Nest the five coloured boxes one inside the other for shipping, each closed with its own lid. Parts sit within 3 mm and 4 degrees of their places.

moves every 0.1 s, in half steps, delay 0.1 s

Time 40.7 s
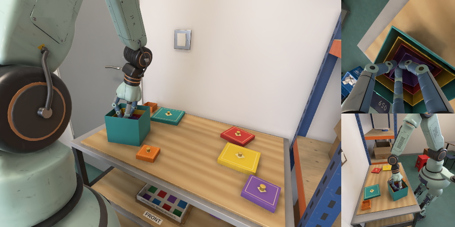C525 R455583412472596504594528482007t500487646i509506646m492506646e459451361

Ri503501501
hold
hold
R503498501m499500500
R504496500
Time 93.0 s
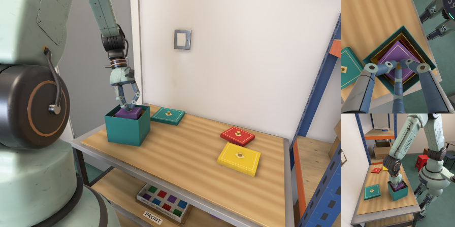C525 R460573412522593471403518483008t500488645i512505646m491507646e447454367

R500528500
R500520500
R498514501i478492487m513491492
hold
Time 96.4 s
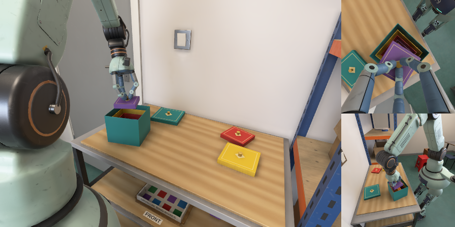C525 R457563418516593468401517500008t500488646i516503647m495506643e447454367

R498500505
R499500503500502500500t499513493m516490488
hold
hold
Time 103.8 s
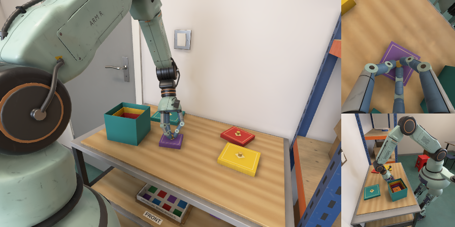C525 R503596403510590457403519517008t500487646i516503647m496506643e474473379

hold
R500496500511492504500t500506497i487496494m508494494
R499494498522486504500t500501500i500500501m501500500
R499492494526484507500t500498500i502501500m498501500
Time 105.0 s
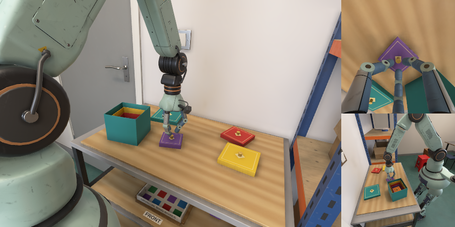C525 R504588401501600499400501493021t500481646i518509646m485509646e473455360

R499488498i499501500m498500501
R500494500
hold
hold
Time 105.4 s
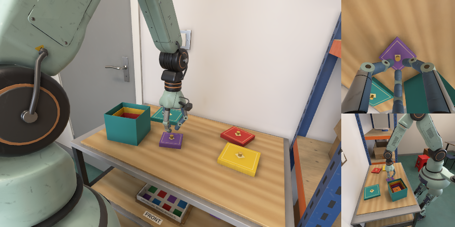C525 R504586401500600499400500493022t500481646i517509646m484509647e473454359

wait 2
R502516499501496502500
R504530498501494502500
R502534499
R500530500
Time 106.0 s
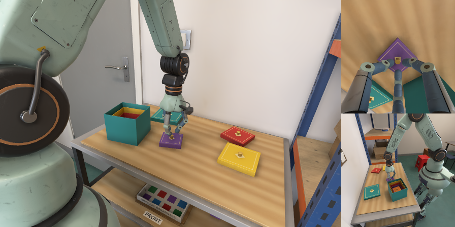C525 R504591401499600500401499490022t500481646i517509646m484509647e474455360

R500524500
R500518500
R500510500
hold
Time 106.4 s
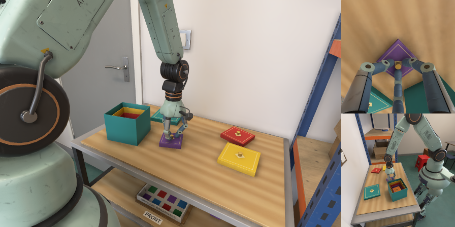C525 R504595401500600500401499490022t500481646i517509646m484509646e476459363

hold
Rt500504500i496498500m504498500
hold
Rt500504500i496498500m504498500
Rt500504500i496498500m504498500
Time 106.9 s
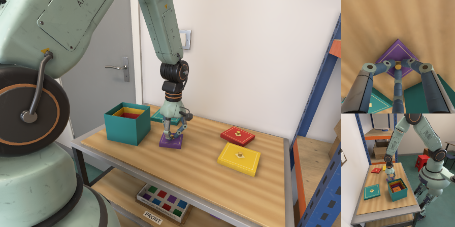C525 R504595401500600500401500490014t500485646i513508646m487507647e476459363

Rt500504500i496498500m504498500
Rt500499500i501500500m504498500
Rt500503499i496497498m504498498
Rt500510495i488493493m511494493
Rt500515492i481490488m516491489
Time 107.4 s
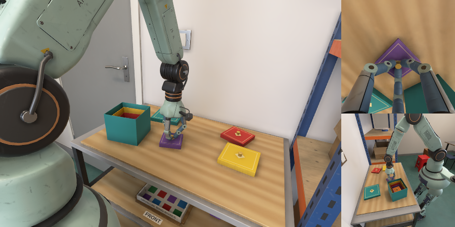C525 R504595401500600500401500490010t500487646i512507647m490506646e476459363

Rt500511494i485492491m513492492
R500498500
R500494500i486491492
R500488500m512493493
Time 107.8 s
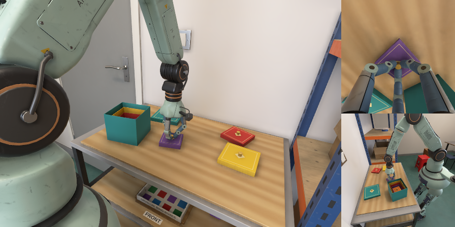C525 R504595401500600500401500490008t500488646i511507646m490505646e476459363

R500478500
R500470500
R500464500
R500462500
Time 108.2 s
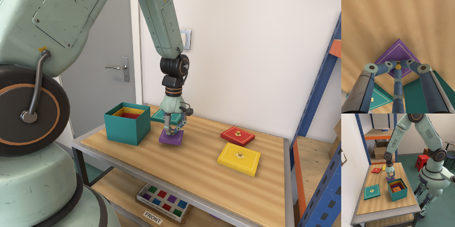C525 R504589401500600500401500490008t500488646i511507646m490505646e474455360

R501464502
R500470500
R500482500
hold
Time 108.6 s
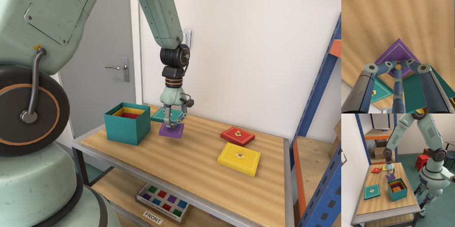C525 R504582401500600500401500490008t500488646i511507646m490505646e472452356

hold
hold
R486476503
R470452508
R456436511499502498500i487490492
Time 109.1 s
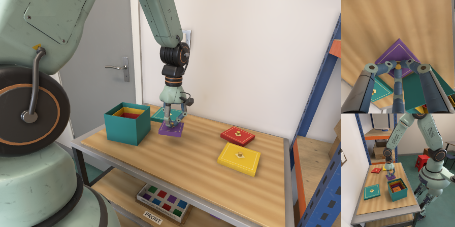C525 R502579401500600500401500490008t500488646i511507646m490505646e468449354

R449430514
R440436519497502499500t500511494i486490491m513493492
R430452521t500513493i484489489m515492490
R420472522t500514493i482488488m517491489
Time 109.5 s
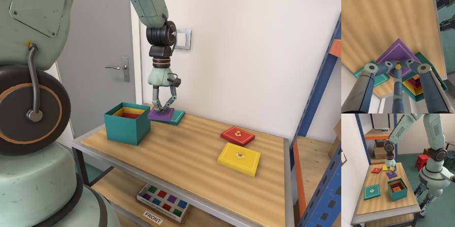C525 R490565405501600499400501491008t500487646i511507646m490505646e459443347

R411488524498502501500t500515492i481487487m518490488
R412498526
R414500525
R431500519
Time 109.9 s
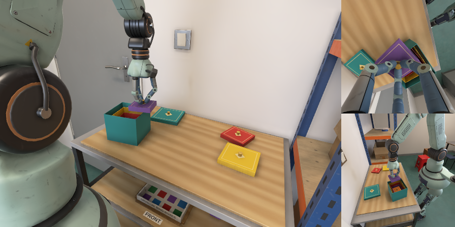C525 R473562409501600498400501492008t500488646i511507646m491505646e454442347

R451500513500502500500
R469500509t500513494i484488490m515492491
R479500508t500510495i487490492m512494493
R490500503
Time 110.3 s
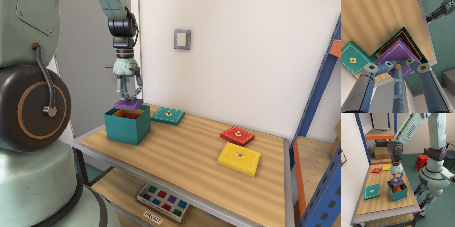C525 R460562413502600498400502493008t500488646i511506646m491505646e451443348

hold
R500500500
hold
hold
hold
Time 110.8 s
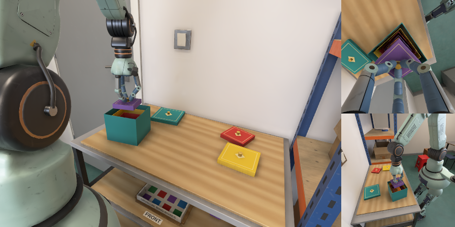C525 R460562413501600498400501493008t500487646i512506646m491505646e451443349

R500518500495500498500
R501538502490502494500
R502548504489502492500
R502546504489502492500
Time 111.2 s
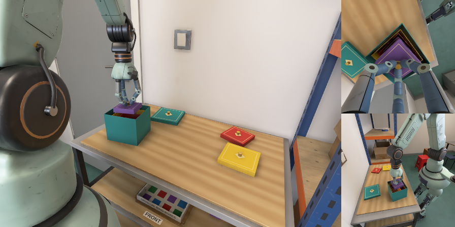C525 R460569413505600492400504494008t500487646i512506646m491505646e451446355

R500542500
R500534500
R498526501
R498518501
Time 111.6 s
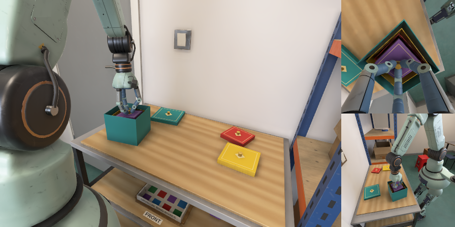C525 R460576414507599489400506494008t500487646i512506646m491505646e451450361

R498510501
hold
hold
hold
hold
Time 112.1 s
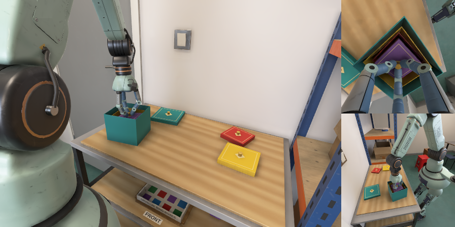C525 R460578414507599489400506494008t500487646i512506646m491505646e451451362

R500502500
R500508500497500499500
R500510500
R502508499
R503504496
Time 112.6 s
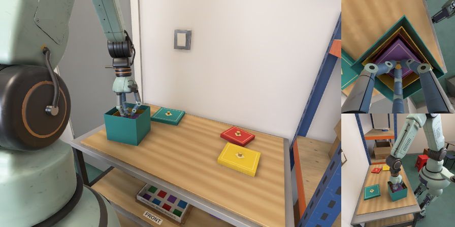C525 R460580414507599488400506494008t500487646i512506646m491505646e451452364

R504500494t501511494m511494493
R502500495
R502502495503500501500
R504504494507500505500
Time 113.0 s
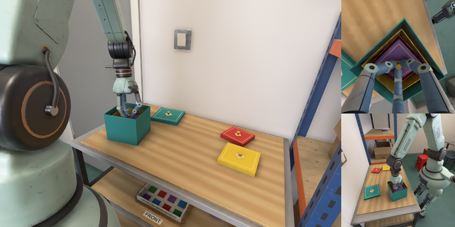C525 R460580412507599489400506494008t500488646i511507646m490506646e451451363

R504506494511500508500
R504508494513500507500t501511494i486489491m512493493
R503508496509500504500
R502508499504500503500t501512494i485488490
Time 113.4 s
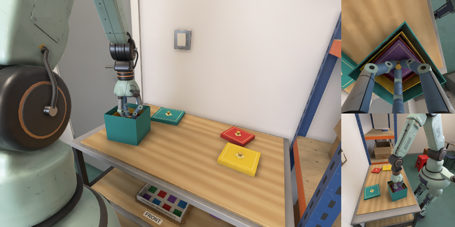C525 R461582412502600497400502495008t500487646i511506646m490505646e453450361

R499510503t501512493m513493492
R498510505t501513494
R496508506500498500500t501513493i484488489m514492491
R497508504t501513493
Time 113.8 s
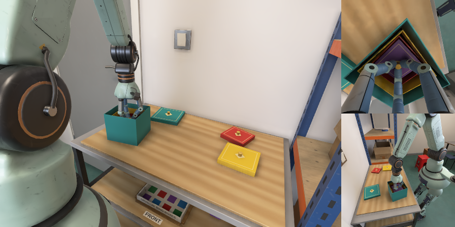C525 R461584412501600497400501494008t500488646i512506646m491505646e453451362

R500506500t501514493m515492491
Rt501514493
hold
Rt501514492i483487488
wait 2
R500498500500502500500
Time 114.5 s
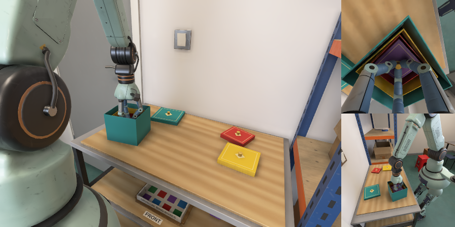C525 R461584412501600497400501494008t500488646i512506646m491505646e453451363

R499496503500506500500t501514492m515491490
R497498504500510500500t501514492i482487488
R496500506500510500500t501514492
R497500508500506500500t501515492
